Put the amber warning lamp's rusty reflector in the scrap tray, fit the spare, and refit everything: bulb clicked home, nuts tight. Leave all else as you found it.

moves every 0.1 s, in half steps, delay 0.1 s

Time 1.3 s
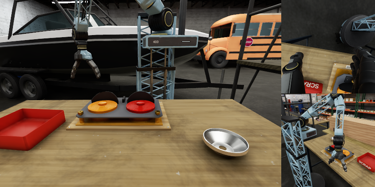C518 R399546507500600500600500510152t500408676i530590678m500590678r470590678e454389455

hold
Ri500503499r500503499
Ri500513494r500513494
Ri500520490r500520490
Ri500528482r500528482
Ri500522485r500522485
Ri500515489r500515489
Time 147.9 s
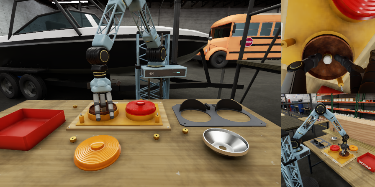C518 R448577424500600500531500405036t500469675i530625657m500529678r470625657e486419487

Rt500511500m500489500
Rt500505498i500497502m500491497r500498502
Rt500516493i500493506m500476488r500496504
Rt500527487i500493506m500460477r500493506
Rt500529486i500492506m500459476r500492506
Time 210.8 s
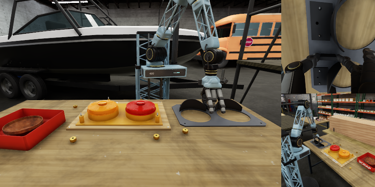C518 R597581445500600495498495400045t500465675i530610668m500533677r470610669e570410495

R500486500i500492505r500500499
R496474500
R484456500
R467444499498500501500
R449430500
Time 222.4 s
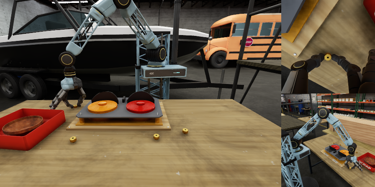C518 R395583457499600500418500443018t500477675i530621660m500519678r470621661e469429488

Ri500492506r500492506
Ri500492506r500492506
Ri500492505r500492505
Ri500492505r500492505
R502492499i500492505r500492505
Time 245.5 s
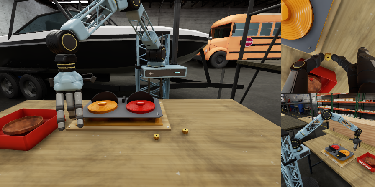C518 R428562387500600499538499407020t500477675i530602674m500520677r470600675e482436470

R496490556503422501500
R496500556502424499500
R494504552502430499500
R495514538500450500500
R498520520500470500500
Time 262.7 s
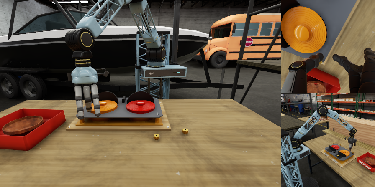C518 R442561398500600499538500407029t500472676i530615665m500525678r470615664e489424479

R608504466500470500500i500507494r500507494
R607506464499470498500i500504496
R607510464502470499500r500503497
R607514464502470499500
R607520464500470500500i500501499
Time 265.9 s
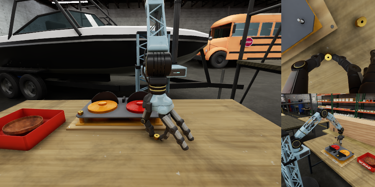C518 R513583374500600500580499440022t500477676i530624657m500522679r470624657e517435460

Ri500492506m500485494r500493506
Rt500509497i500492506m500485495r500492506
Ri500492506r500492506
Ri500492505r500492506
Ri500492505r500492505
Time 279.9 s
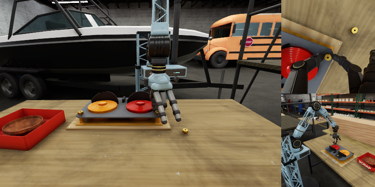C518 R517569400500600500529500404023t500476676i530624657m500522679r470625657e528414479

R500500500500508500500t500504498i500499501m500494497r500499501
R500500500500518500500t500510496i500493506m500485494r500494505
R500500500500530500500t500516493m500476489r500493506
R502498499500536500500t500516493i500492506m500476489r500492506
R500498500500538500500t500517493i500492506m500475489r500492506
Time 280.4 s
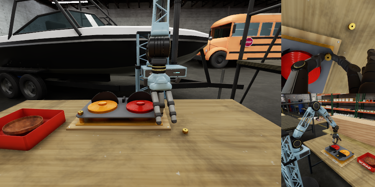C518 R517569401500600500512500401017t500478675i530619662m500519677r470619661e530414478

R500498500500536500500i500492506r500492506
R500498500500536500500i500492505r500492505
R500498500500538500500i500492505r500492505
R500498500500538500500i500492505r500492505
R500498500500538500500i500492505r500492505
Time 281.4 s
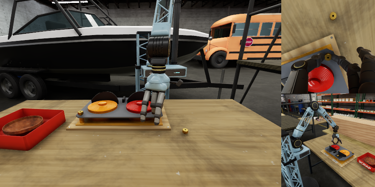C518 R517569401500600500455500411017t500478675i530597675m500519677r470596675e538415478

hold
hold
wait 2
R500500500500500500500t500510496m500485494
R500500500500498500500t500502499m500497499
R500500500500496500500t500499500m500501500
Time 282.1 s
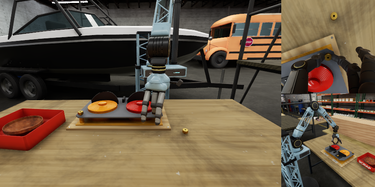C518 R517569401500600500458500409017t500478675i530595676m500519677r470594676e537415477

R500500500500496500500
R500500500500496500500t500499500m500501500
R500498500500496500500t500499500
R500488500t500496500m500503500
R500476500t500496500m500504500
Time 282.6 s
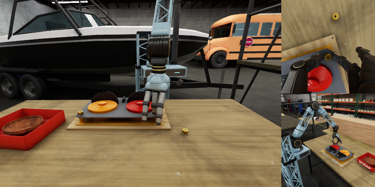C518 R517569400500600500462500408022t500476676i530595676m500521678r470594676e537415478

R502466499500494500500i500502499m500503500r500502499
R505462497500482500500i500514492m500502500r500515492
R515474491500458500500i500520489m500501500r500517491
R524488486500436500500i500518490m500501500r500517490
R531498481501424502500i500513491r500515490
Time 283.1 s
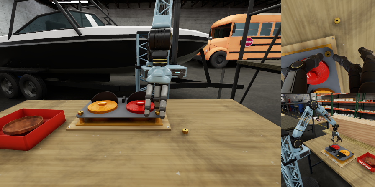C518 R519561400500600500477500403029t500472676i530605670m500525678r470605671e536412482

R533500480500420500500i500511491r500513490
R532500483500420500500i500510492r500510492
R529500483500420500500i500506495r500506495
R531500481500420500500i500503498
R531502481500420500500i500501499
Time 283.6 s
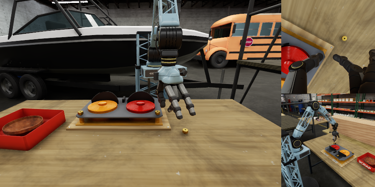C518 R527561395500600500548500412030t500472676i530623658m500525678r470623658e531413480

R531506481500420500500
R531510481500420500500
R531518481500420500500
R531526481500420500500
R531534481499418498500
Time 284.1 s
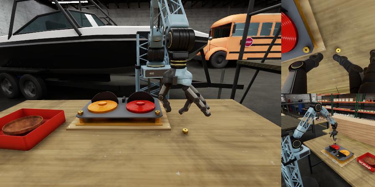C518 R535563390500600501595501469030t500472676i530624657m500526678r470624657e525417475

R533538480499420498500
R531538481498422501500
R530536484498428501500
R523528488500442500500
R514518489499458498500
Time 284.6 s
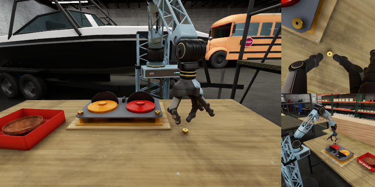C518 R544573385499600500591500541030t500472676i530624657m500526678r470624657e520426467

R509510495499478498500
hold
R501500502500500500500
hold
R498502501500502500500
R498516501500516500500
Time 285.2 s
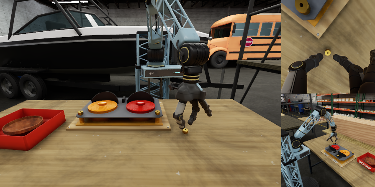C518 R546575384500600500582500558030t500472676i530624657m500526678r470624657e518429465

R500530500500528500500
R502536499500522500500
R500530500500510500500
R498516501
hold
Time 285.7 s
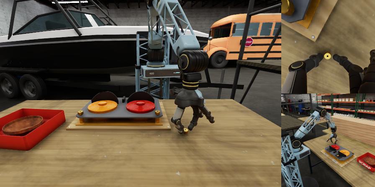C518 R546582384500600501589500545030t500472676i530624657m500526678r470624657e520432462

R500500500
hold
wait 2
Rt500503500m500497500
Rt500504500m500496500
Rt500504500m500496500
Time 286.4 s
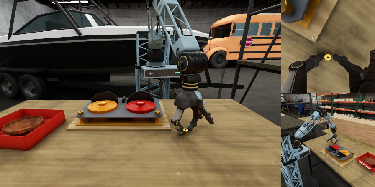C518 R545583384500600500589500545029t500472676i530624657m500525678r470624657e520432461

Rt500504500m500496500
Rt500501500m500499500
Rt500503499i500499501m500495498r500499501
Rt500506498i500496504m500490497r500494505
Rt500509497i500493506m500486495r500493506
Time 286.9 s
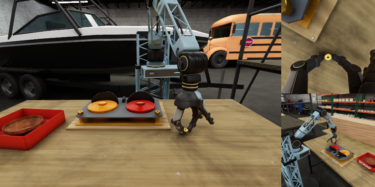C518 R545583384500600500589500545021t500476676i530624657m500521678r470624657e520432461

Ri500492506r500492506
Rt500509497i500492506r500492506
Ri500492506r500492506
Ri500492505r500492505
Ri500492505r500492505
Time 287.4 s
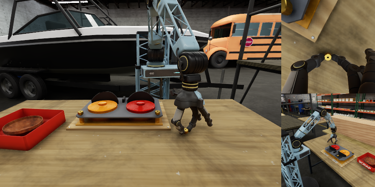C518 R545583384500600500589500545018t500478675i530614665m500519677r470613666e520432461

R499492503i500492505r500492505
R496476505i500492505r500492505
R486458520i500492505r500492505
R472442543500498500500i500491504r500493503
R458434562500496500500
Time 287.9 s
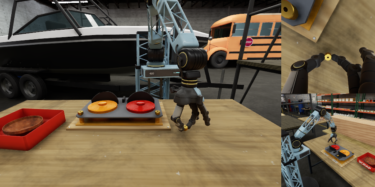C518 R544578385500600500589500545018t500478675i530602673m500519677r470602673e520428465

R451432574500496500500i500495502
R447436579500496500500r500497501
R446440581500496500500e483438585
R444446582502496499500e486442585
R442450586503496501500
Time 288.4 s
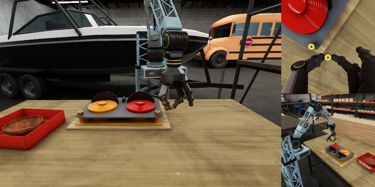C518 R532561404500600499588501548018t500478675i530595676m500519677r470595676e514411486

R439456588503496501500
R440462590503496501500
R438472591503494501500
R436484592503494501500
R436494595502496499500
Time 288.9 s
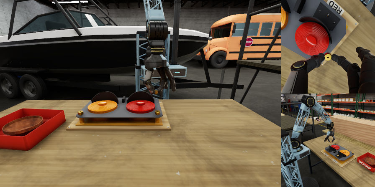C518 R516550428500600499585501552018t500478675i530595676m500519677r470595676e511398509

R436500595500496500500
R442518586501496502500
R451542574503496501500
R466560548
R483560522
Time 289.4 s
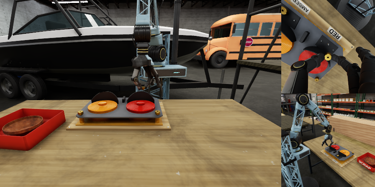C518 R501554451500600499583500556018t500478675i530595676m500519677r470595676e510393522

R499544505
R503520498
R500504500
hold
hold
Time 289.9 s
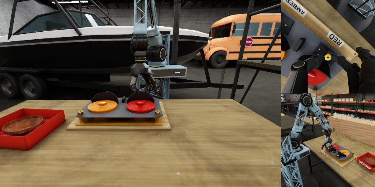C518 R499563454500600500583500556018t500478675i530595676m500519677r470595676e505396516

R502502499
R502504499500498500500
R500508500
R500510500
R501512502
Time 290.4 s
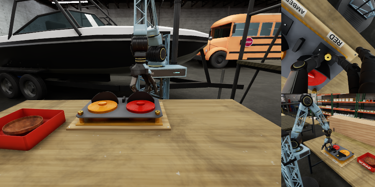C518 R499564454500600500583500556018t500478675i530595676m500519677r470595676e505397515

R501512502
R500508500
hold
hold
R500500500498536501500
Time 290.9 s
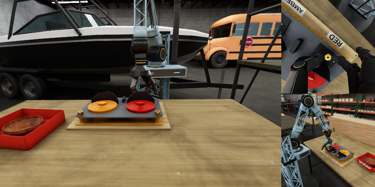C518 R499566454500600500582500557018t500478675i530595676m500519677r470595676e504398513

R500500500500572500500
R501500502500588500500
R501502502500588500500
R501500502500588500500
R501500502500582500500
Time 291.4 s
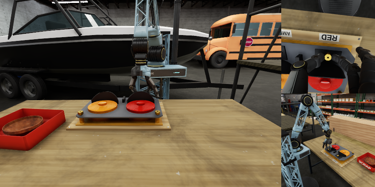C518 R499567454500600500600500493018t500478675i530595676m500519677r470595676e510397512

R501502502500550500500
R501500502500518500500
hold
hold
R501502502500496500500t500506498m500491497
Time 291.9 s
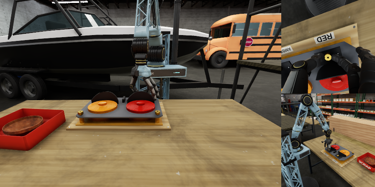C518 R499567454499600500593500462018t500478675i530595676m500519677r470595676e513397511

Rt500502499m500497499
R501500502500494500500t500499500m500501500
R500500500502492499500
R500500500502484499500t500499500m500501500
R502500499500476500500t500499500m500501500
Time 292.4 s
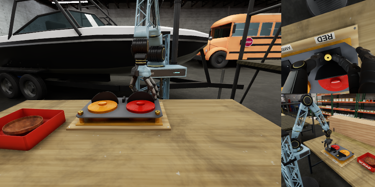C518 R499567454500600500594500467021t500476675i530595676m500521677r470595676e512397511

R502500499498472501500t500498500m500502500
R499500503500472500500t500498500
R497500518500472500500
R490500534500474500500i500502499r500502499
R474498530500484500500i500511494m500501500r500511494
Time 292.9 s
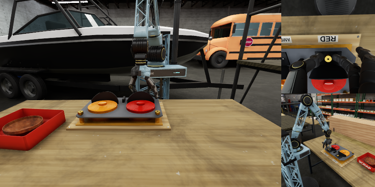C518 R498567457500600500600500492025t500474675i530595676m500523677r470595676e510397512

R461498509500494500500i500517491r500517491
R484500489t500499500i500517490m500502500r500517490
R515500475i500517489r500517489
R520500463
R505500455m500498500
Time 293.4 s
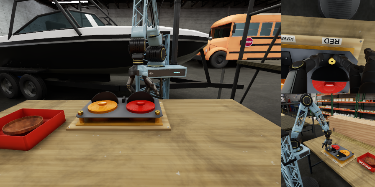C518 R496566457500600500600500498031t500473675i530616664m500528678r470616664e508397514

R484502461i500503498r500503498
R473500467m500494499
R499500475m500492499
R536500486m500492499
R563498497i500501499m500497500r500501499
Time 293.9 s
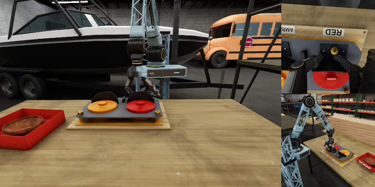C518 R495567448500600500600500497028t500473675i530621660m500524678r470621660e507399509

R563498509i500502498m500501500r500502498
R526500520i500503497r500503497
R488502526m500502500
R481502539t500502500
R496502547t500503500m500501500
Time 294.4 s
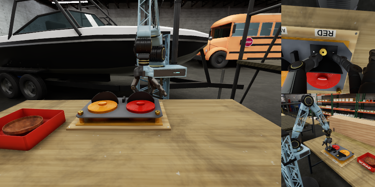C518 R502566451499600499600501498031t500470676i530623658m500524678r470623658e511398510

R520502544t500506499
R528502535t500508499
R502502522t500511498
R466502513t500511498
R438500502
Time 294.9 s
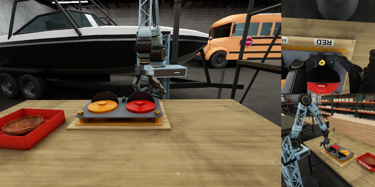C518 R503566460499600500600501497029t500473676i530624657m500525678r470624657e513395515

R438500493t500500499
R475500482t500497500r500501500
R514500473
R520498463t500497501
R505498455
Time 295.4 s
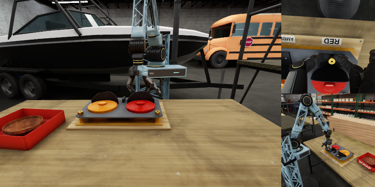C518 R496566457500600500600500497030t500474675i530624657m500528679r470625657e508397514

R482500462m500496499
R474500469m500494499
R502500476m500492499
R537500485m500491498
R562498495i500501499m500498500
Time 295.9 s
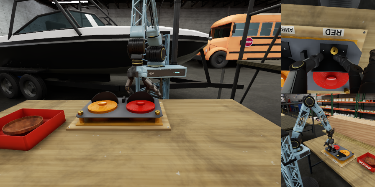C518 R495567448500600500600500497028t500473676i530624657m500525678r470625657e506399509

R561500508m500501500
R524500521
R488500526m500502500
R481502539
R496502547t500502499
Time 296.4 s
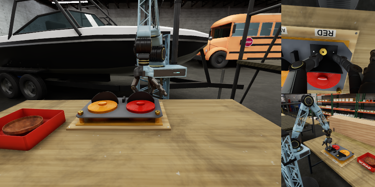C518 R502566451499600499600501498031t500470677i530625657m500524678r470625657e511398510

R519500543t500505499
R528502535t500508498
R503500524t500510498
R466500513t500511497
R438500502t500507498
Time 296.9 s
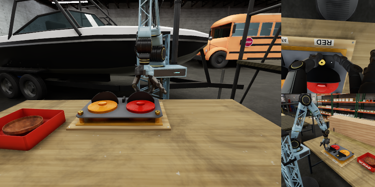C518 R503566460499600500600501497029t500472676i530625657m500525678r470625657e512395515

R438500493t500501500
R475500482t500497501
R512500474
R520500463
R505500455
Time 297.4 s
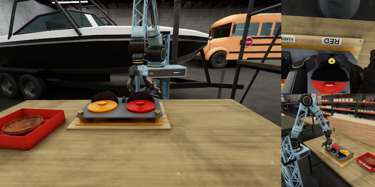C518 R496566457500600500600500497030t500474676i530625657m500528679r470625657e508397514

R484500461m500496499
R474500469m500494499
R500500477
R536500486m500492498
R563498497m500498499
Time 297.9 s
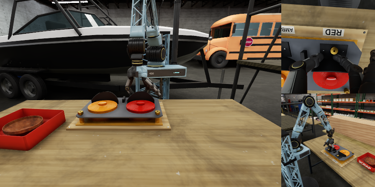C518 R495567448500600500600500497028t500473676i530625657m500524678r470625657e506399509

R562498507m500501500
R525500518
R488500526
R480502540
R496502547
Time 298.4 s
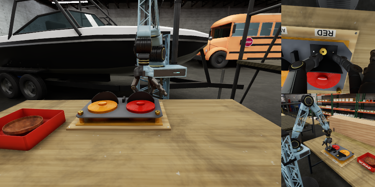C518 R502566451499600499600501498030t500470676i530625657m500524678r470625657e511398510

R519502543t500504499
R528504535t500507499
R503502524t500510498
R472502515t500510498
R467502508
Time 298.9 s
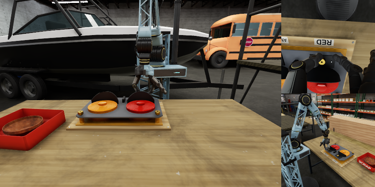C518 R503566460499600500600501497028t500472676i530625656m500524678r470625657e512395515

Rt500501500
R500500500t500498500
Rt500497501
hold
hold
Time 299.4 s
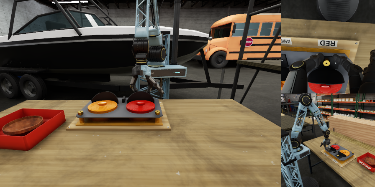C518 R500567461500600500600500497027t500474676i530625657m500524678r470625657e510396515

R472498496
R450498490
R473500481
R512500474
R521500462e514506477
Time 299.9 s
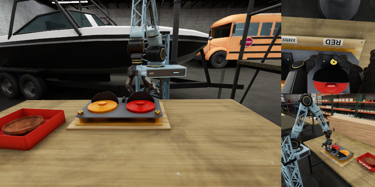C518 R494567459501600501600499497029t500473676i530625656m500525678r470624657e507397515

R504500456
R482502462
R474500469m500495500
R500500477m500493499
R537500485m500492499
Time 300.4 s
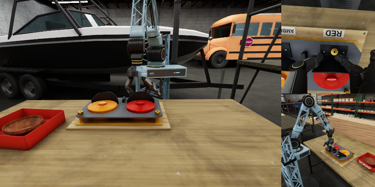C518 R493566449500600500600500497031t500473676i530625656m500528679r470624657e507399509

R563500497m500497499
R561500508m500501500
R523500519
R488498526
R481500539t500502499
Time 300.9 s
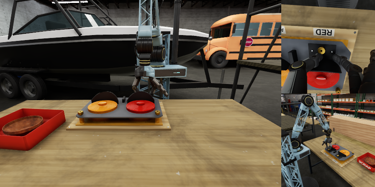C518 R503566450499600499600501497030t500471677i530625656m500524678r470625657e512398509

R496502547t500503499
R520502544
R529502536t500507498
R503504528t500511498
R474504515t500514497
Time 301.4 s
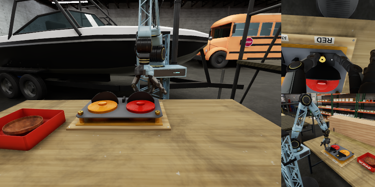C518 R504566459499600499600501497036t500465677i530625656m500525678r470625657e513396514

R465502481
R479500461502496499500t500501500
R496500470500468500500t500498501
R498500489498438501500t500497501
R499500498498422501500t500498501
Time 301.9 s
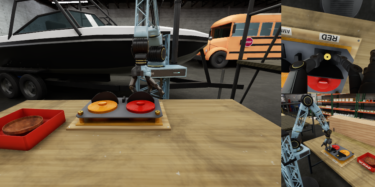C518 R499567454500600500599500513027t500474676i530625656m500525678r470625657e509397512

R500500500500426500500
R500498500500454500500t500499500
R498498501500484500500
R500500500500498500500
hold
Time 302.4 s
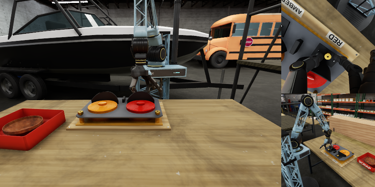C518 R499566454500600500584500554029t500473676i530625656m500525678r470625657e504398514

Rt500502500m500498500
R500502500500502500500t500505500m500495500
R500506500500504500500
R500506500500506500500t500505500m500495500
R500502500500506500500t500501500m500499500
